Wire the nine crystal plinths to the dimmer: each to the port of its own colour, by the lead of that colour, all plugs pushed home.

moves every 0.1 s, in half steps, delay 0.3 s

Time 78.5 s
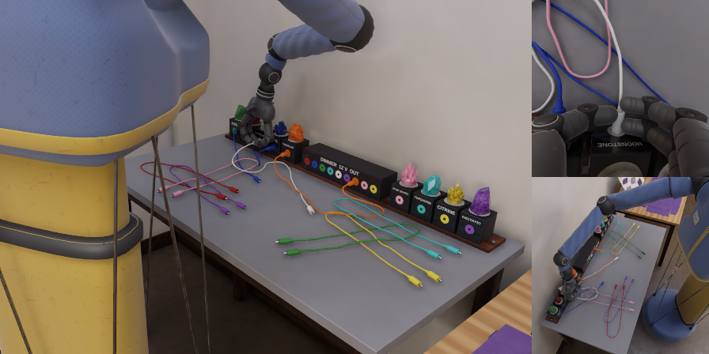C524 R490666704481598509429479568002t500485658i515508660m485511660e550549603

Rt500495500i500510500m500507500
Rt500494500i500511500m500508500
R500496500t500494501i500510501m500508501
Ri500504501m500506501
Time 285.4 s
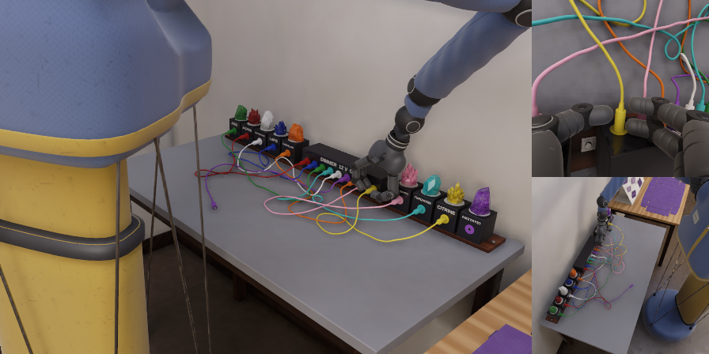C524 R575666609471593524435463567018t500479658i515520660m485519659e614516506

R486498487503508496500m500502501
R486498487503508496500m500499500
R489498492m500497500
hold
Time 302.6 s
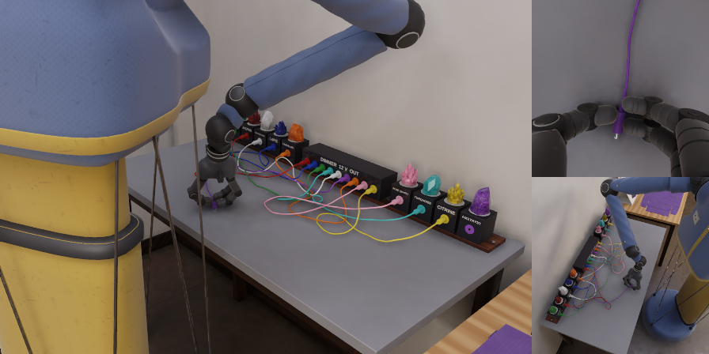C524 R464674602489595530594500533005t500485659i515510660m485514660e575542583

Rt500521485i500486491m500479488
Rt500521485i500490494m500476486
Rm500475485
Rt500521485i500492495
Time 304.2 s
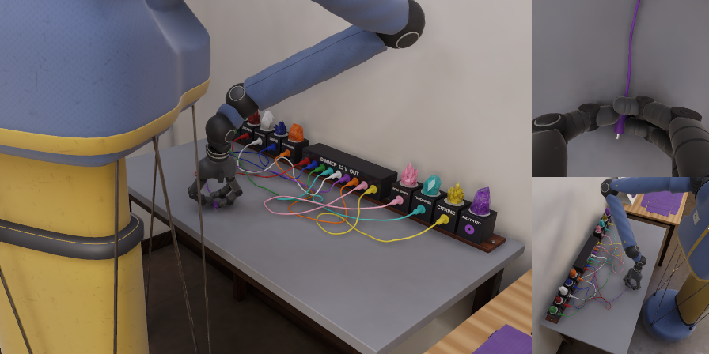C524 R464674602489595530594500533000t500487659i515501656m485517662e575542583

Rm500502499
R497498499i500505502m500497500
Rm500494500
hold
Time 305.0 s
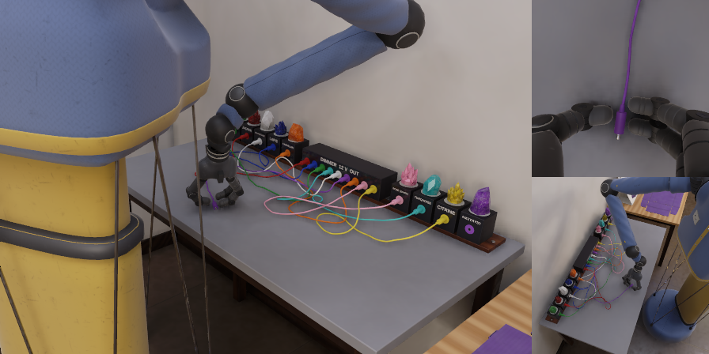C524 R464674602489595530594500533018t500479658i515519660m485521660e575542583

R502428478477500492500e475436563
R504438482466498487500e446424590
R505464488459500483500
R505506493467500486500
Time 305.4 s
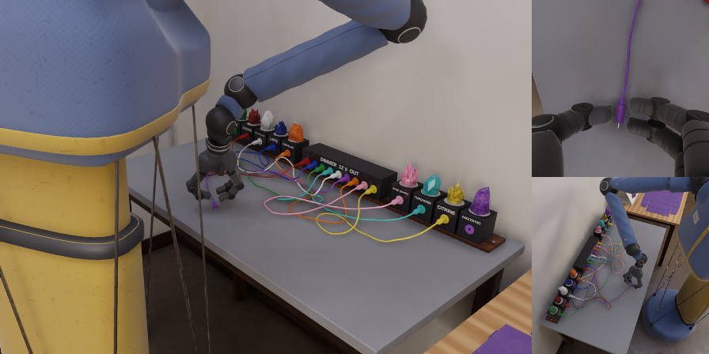C524 R465667600490596527594501533018t500479658i515519660m485520660e576538586

R501540497482500492500
R501546497
R501534497
R497516499499500498500
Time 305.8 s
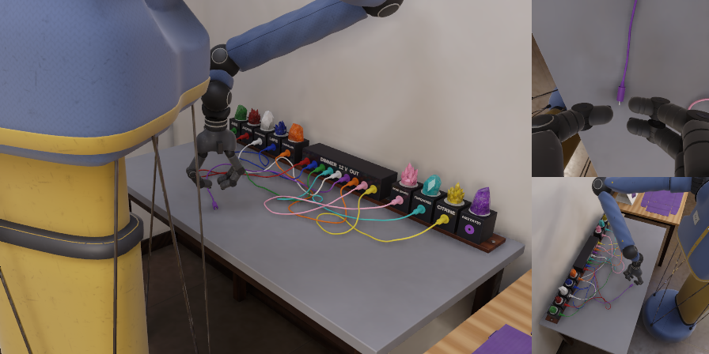C524 R467660596498600503594501533018t500479658i515519660m485520660e565527601

hold
hold
hold
R495502507519504506500
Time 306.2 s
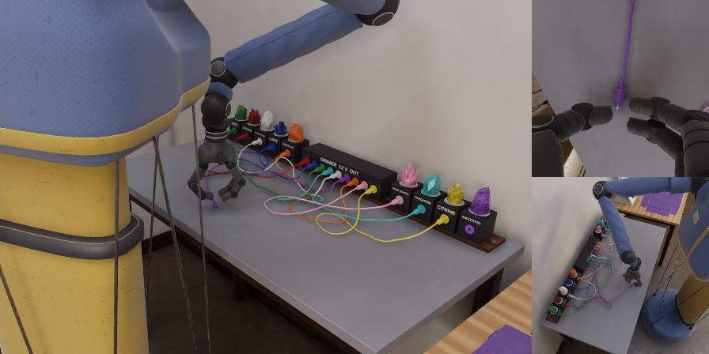C524 R467668596500600500594500533018t500479658i515519660m485520660e562532602

R492508518539510513500
R493516520542510514500
R493522520537510510500
R494522515523506506500
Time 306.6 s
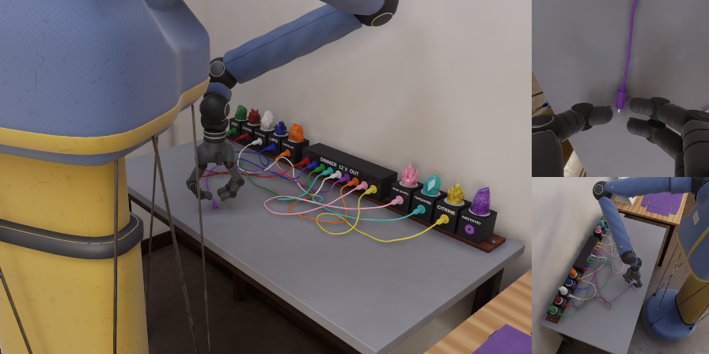C524 R466668598499600505595500532018t500479658i515519660m485520660e564533599

R497518506t500504500i500496500m500496500
R496510502i500495500m500495500
R497502499t500504500i500495500m500495500
Rt500504500i500495500m500495500
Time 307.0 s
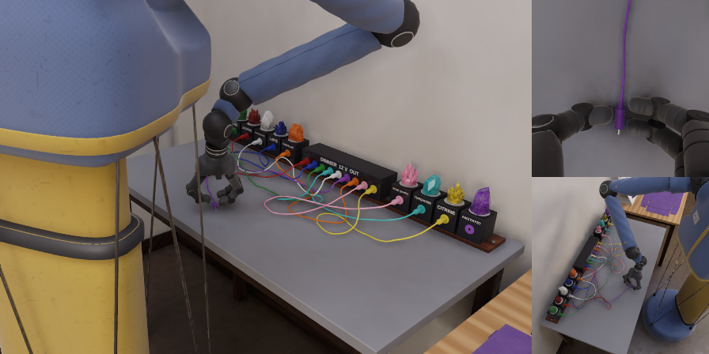C524 R465673602493595529597499526018t500479658i515519660m485519660e573542586

Ri500495500m500495500
Rt500498500i500495500m500499500
Ri500495500m500501499
Rt500504498i500498499m500496498
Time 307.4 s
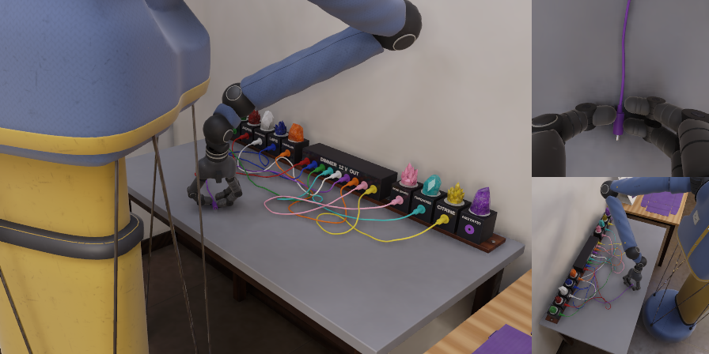C524 R465674602492595530597500526007t500484659i515513660m485514660e574543584

Rt500514492i500492494m500489494
Rt500521487i500487491m500483491
Rt500522485i500487491m500480488
Rt500521485i500491495m500476486
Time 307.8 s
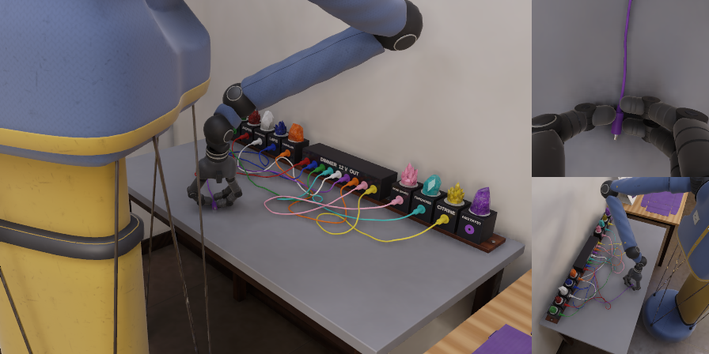C524 R465674602492595530597500526005t500483658i515508660m485513660e574543584

Rt500521486i500492496m500474485
hold
Rt500522485i500492495m500473484
hold
hold
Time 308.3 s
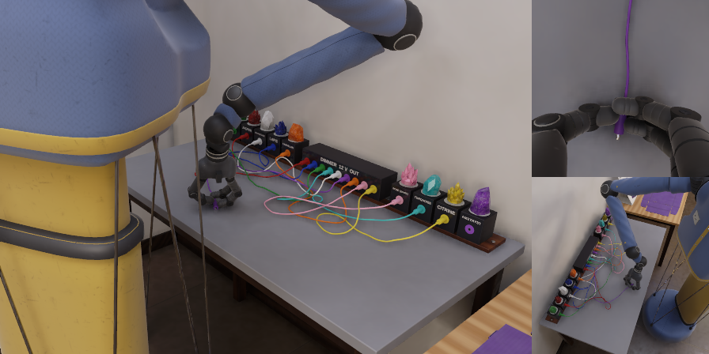C524 R465674602492595530597500526000t500488658i515499655m485515662e574543584

hold
Rt500512493i500495497m500485492
Rt500500499i500499500m500499500
Rt500498500i500501500m500501500
Rt500497499i500503499m500503500
Rt500496500i500505500m500505501
Rt500493500i500514502m500509500
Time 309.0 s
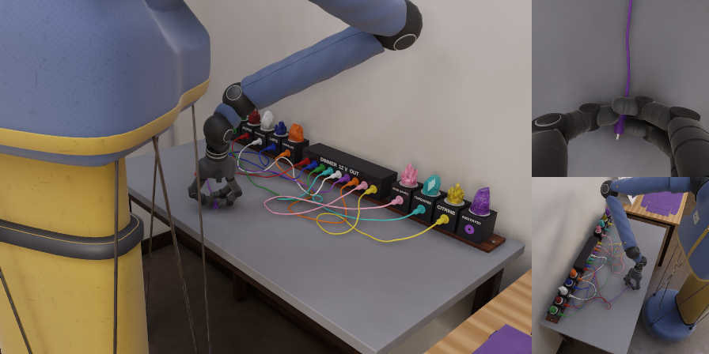C524 R465674602492595530597500526000t500487659i515499656m485515662e574543584

Ri500515503m500509499
Ri500512504
Ri500507503
Ri500504502m500497500
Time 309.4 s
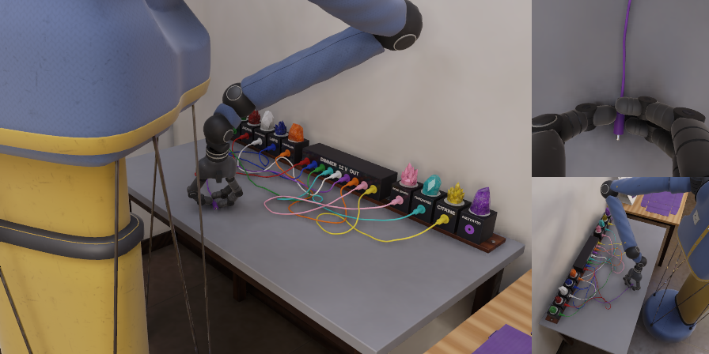C524 R465674602492595530597500526007t500482659i515506656m485519661e574543584

Rm500495500
Rm500495500
R497498499
hold
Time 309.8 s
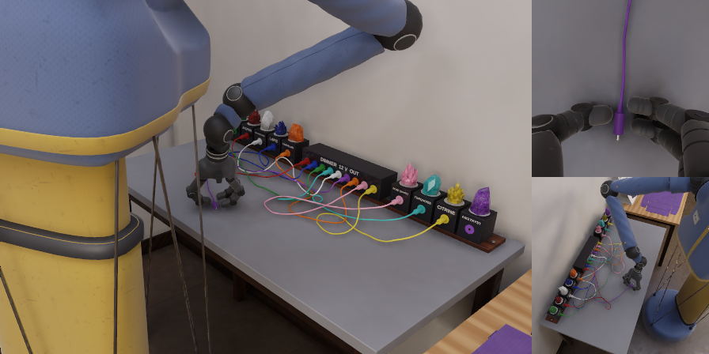C524 R465674602492595530597500526020t500479659i515518660m485525661e574543584

hold
R496498500489500497500
R496500500477500494500
R496500500471500493500
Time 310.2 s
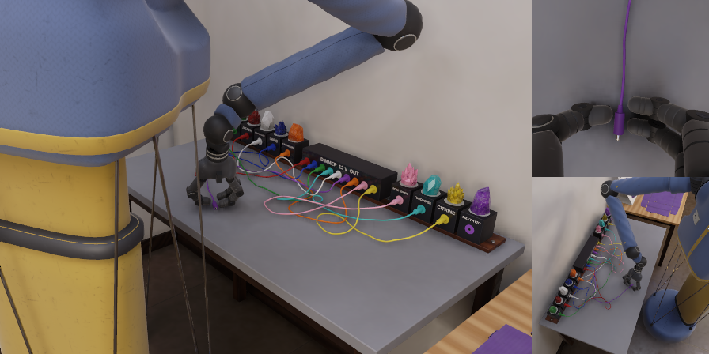C524 R465674602492595531597500526018t500479659i515519660m485520660e574543584

R496498497471500493500
R499498498472500490500
R499498498475500491500e458480548
R497502499483500493500
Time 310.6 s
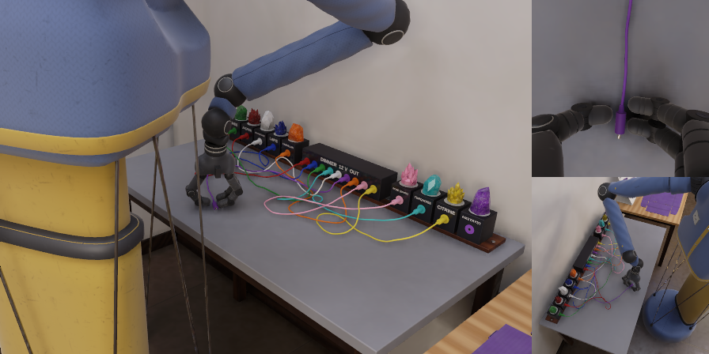C524 R465675602496599512597501526018t500479659i515519660m485520660e567541594

R497504499
R499502498
R499502498
Rt500504500i500496500m500495500
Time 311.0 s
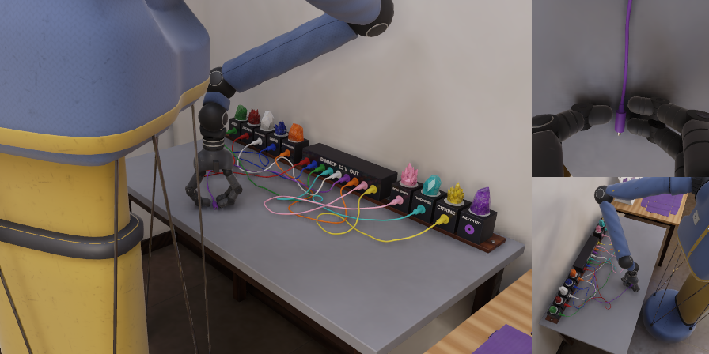C524 R465676602500600500597500526018t500479659i515519660m485520660e561538600

Rt500505500i500495500
Ri500495500m500495500
R497498499t500504500i500495500m500495500
Rt500499500i500495500m500499500
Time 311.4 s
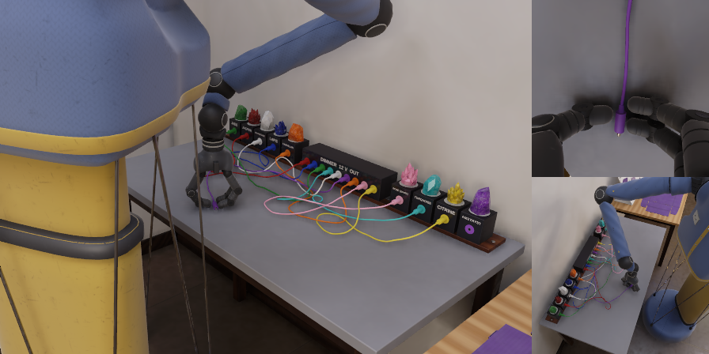C524 R465676601500600500597500526014t500481659i515517660m485517660e560539601

Ri500495500
Ri500495500
Rt500501500i500499500m500499500
Rt500510495i500494496m500492496
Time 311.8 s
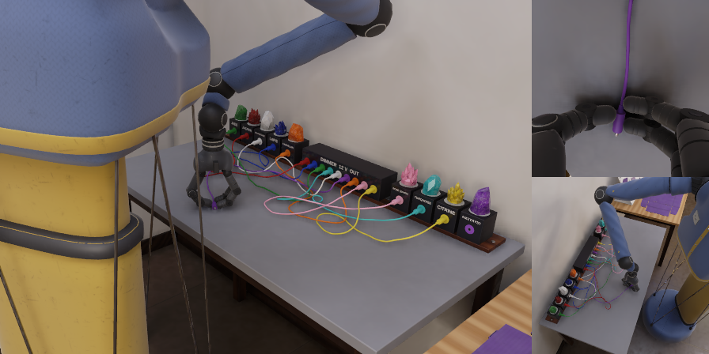C524 R465676602500600500597500526008t500482659i515512660m485514661e560539601

Rt500518489i500487491m500485492
Rt500523485i500482488m500481489
R497498499m500481489
Ri500482489
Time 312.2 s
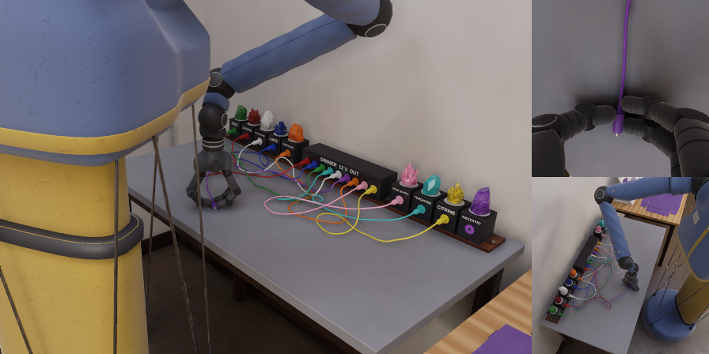C524 R465676602500600500597500526004t500484658i515510660m485513660e560539601

Rt500521486i500481489
hold
Rm500481489
hold
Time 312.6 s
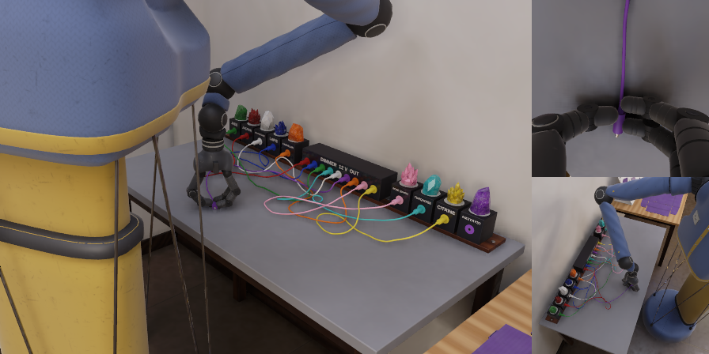C524 R465676602500600500597500526003t500486657i515509660m485513660e560539601

hold
R497478499
R499454498500502500500
R505434497500514500500
R518420490499526498500
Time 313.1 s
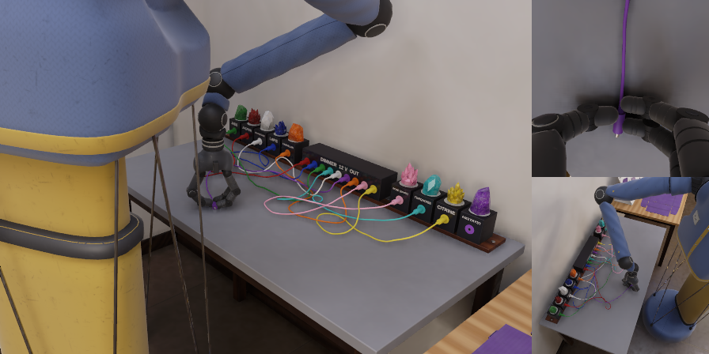C524 R465676602500600500597500526003t500486657i515509660m485513660e560539601

R542418482499540498500
R566426471501552497500
R585450463500558496500e577460436
R594472460498564496500e583464421
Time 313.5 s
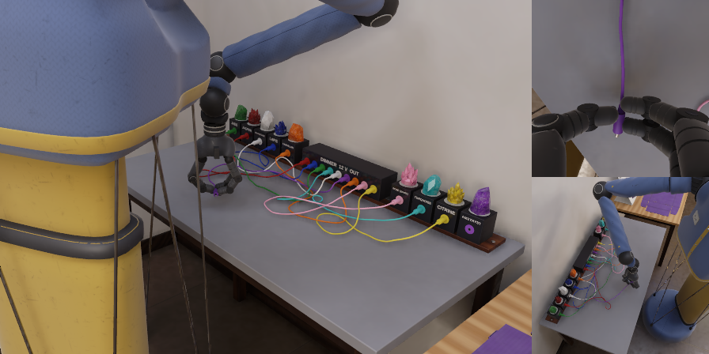C524 R467663601500600500599500516003t500486658i515509660m485513660e564531601

R595488462498568496500
R591496462498568496500
R589498463495568496500
R585498463495568496500
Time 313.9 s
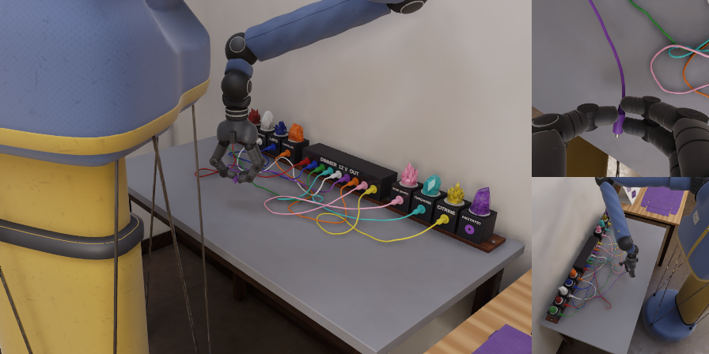C524 R488651593502600500594498466003t500486658i515509660m485513660e585520582

R584498466498570496500e560482397
R582498467498572496500e556478397
R582498467496572497500e551480393
R579498466496570497500e545480394
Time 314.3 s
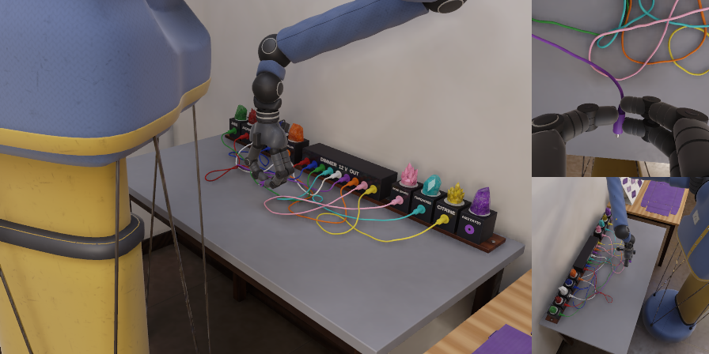C524 R507651585503600496564495423003t500486658i515509660m485513660e599517560

R578498467496570497500e539480395
R579498469496570497500e535480392
R580498468497572499500e530480386
R580496468497572499500e525478386
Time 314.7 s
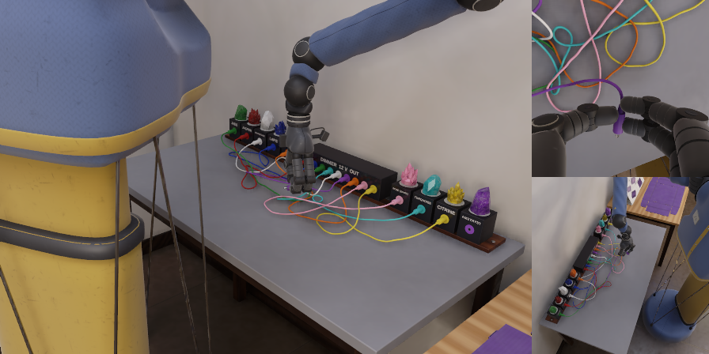C524 R526651577501600492513492401003t500486658i515509660m485513660e609513538

R578496467496570500500e519480392
R578498467496572502500e514482390
R578498467498570501500e509482391
R579496466498570501500e505478395
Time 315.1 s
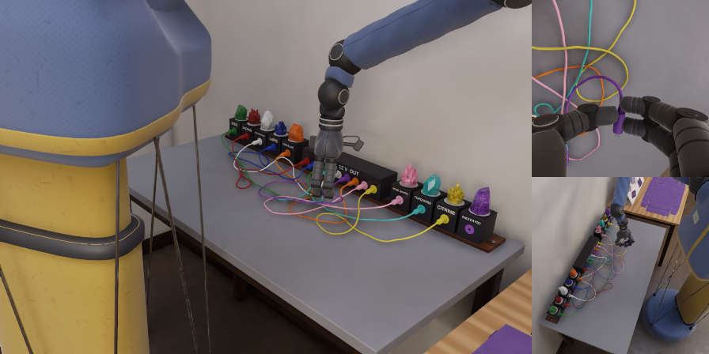C524 R542651571497599490466490407003t500486658i515509660m485513660e613509520

R583496464498572501500
R581496465499570503500
R585498463499570503500
R587498464501568502500
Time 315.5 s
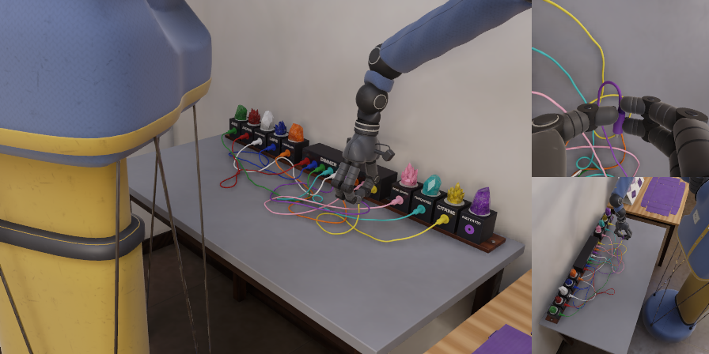C524 R560651564490599491422487439002t500486658i515509660m485513660e615505496

R588496461501568502500
R590496460501568502500
R593498461502566504500
R597500461502564504500
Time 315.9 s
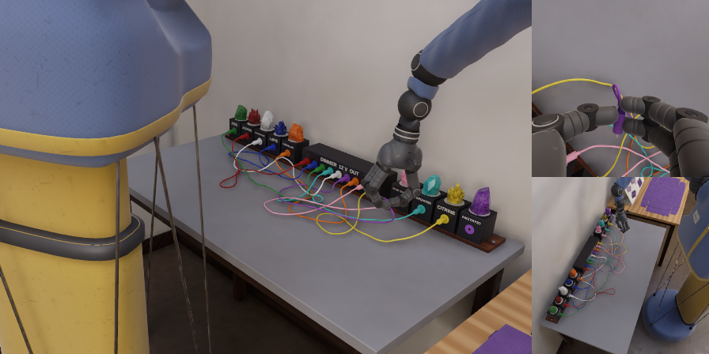C524 R581651555484599498401484495002t500486658i515509660m485513660e613500471

R596508464501558502500
R595518469501552502500
R580532484502544499500
R561542499502532499500
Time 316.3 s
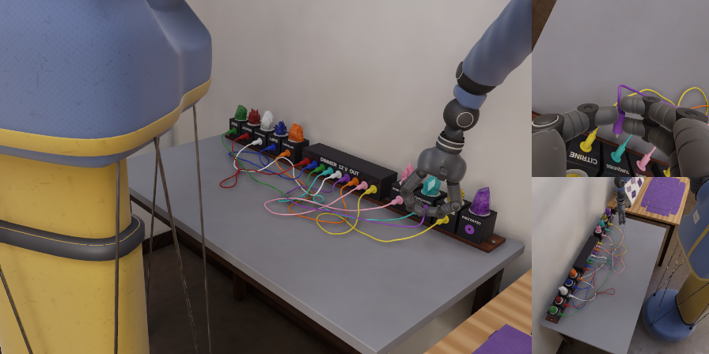C524 R600652548482598506410481539002t500486658i515509660m485513660e610497460

R539546509502518499500
R517540516501506497500
R505528513
R500516509
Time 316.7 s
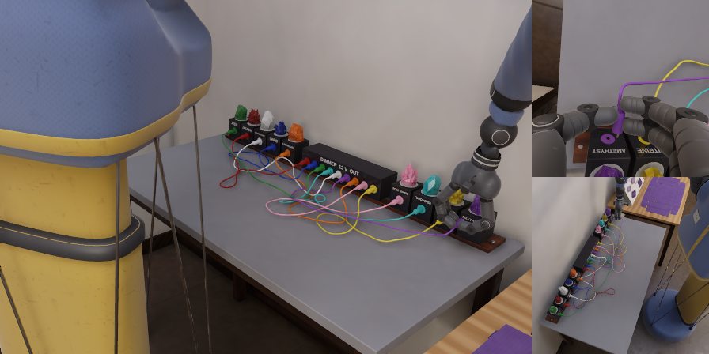C524 R620660545484598513429480568002t500486658i515509660m485513660e611498461

R499504503
R497498499500500500500
hold
hold
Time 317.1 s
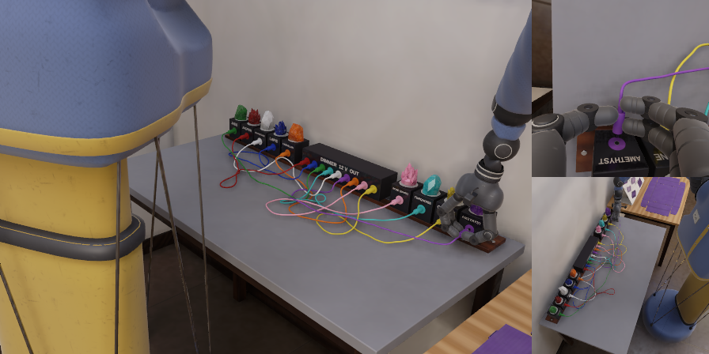C524 R622666547485598513430480569002t500486658i515509660m485513660e612501465

hold
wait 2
R497496499
hold
hold
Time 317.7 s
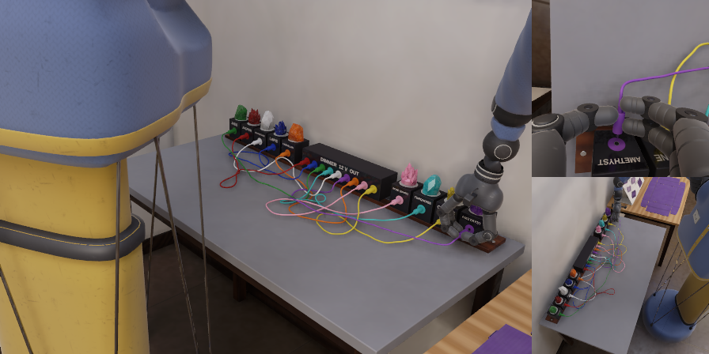C524 R622667548485598513430480569002t500486658i515508660m485513660e612501466

R499496503
R502494508496502502500
R507494512497502504500
R513496516
R516496512
R517496514t500522485i500481488m500480488
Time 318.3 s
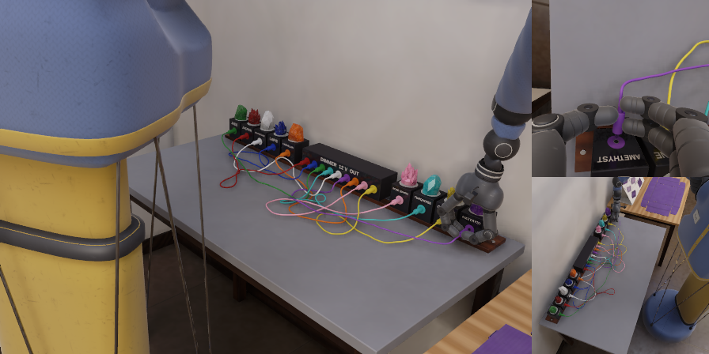C524 R622666549483598512431480569002t500486658i515508660m485513660e612501468

R516494517
R512494514
R507494510
R507494510
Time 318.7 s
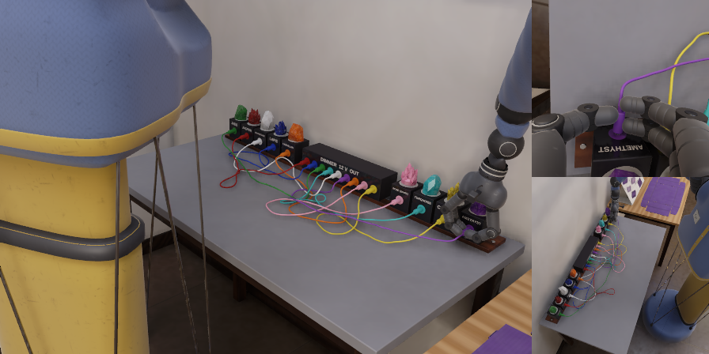C524 R625666551483598512431480569002t500486658i515508660m485513661e613503470

hold
R508494511
hold
hold
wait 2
